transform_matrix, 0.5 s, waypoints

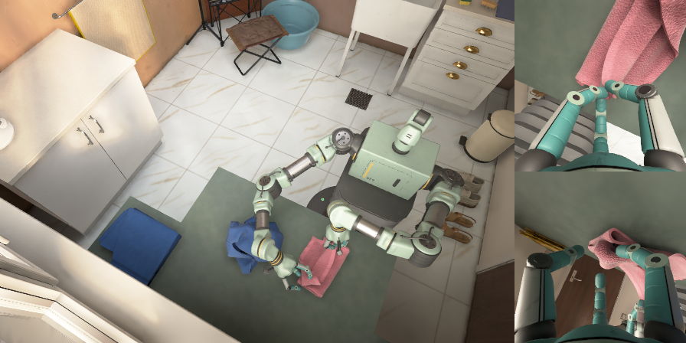R 594 -131 858, 0 75 -66, -100 0 0, 54, tips 0 -35 146, 30 18 146, -30 18 147. L 415 -61 902, 11 22 -97, 80 -60 -4, 11, tips 0 16 144, -5 3 142, -17 -8 143. Base. Camera 903 -171 2183, -44 -23 -87, -47 88 0
right matrix: 0.002 -1.000 0.002 0.594 -0.659 0.000 0.752 -0.131 -0.752 -0.002 -0.659 0.858; gripper: 0.054; thumb: 0.000 -0.035 0.146; index: 0.030 0.018 0.146; middle: -0.030 0.018 0.147
left matrix: 0.587 0.802 0.112 0.415 0.772 -0.596 0.218 -0.061 0.241 -0.042 -0.970 0.902; gripper: 0.011; thumb: 0.000 0.016 0.144; index: -0.005 0.003 0.142; middle: -0.017 -0.008 0.143
base: 0.000 0.000 0.000

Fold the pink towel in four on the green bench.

right matrix: -0.002 -1.000 -0.002 0.592 -0.712 0.000 0.702 -0.172 -0.702 0.003 -0.712 0.888; gripper: 0.058; thumb: 0.000 -0.037 0.146; index: 0.031 0.019 0.146; middle: -0.032 0.018 0.146
left matrix: 0.588 0.801 0.112 0.415 0.772 -0.597 0.218 -0.061 0.242 -0.042 -0.969 0.902; gripper: 0.021; thumb: 0.000 -0.007 0.131; index: -0.031 0.017 0.115; middle: 0.012 0.007 0.123
